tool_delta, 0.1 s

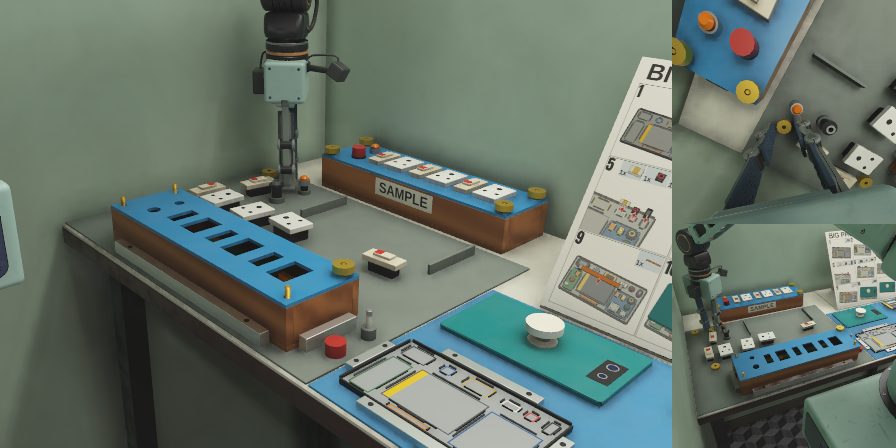R -68 373 1106, 1 100 0, -3 0 -100, 33. Base. Camera 1200, 1 38 92, 100 -2 0

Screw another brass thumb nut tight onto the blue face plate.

R500500500500500500481 B500500500
